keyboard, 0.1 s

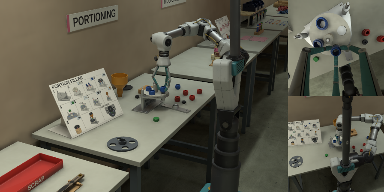R 118 764 2260, 0 100 1, 100 0 8, 31, tips 0 -22 199, 19 11 200, -19 11 200. Base. Camera 900, 0 34 94, 100 0 0

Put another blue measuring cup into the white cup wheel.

> x15
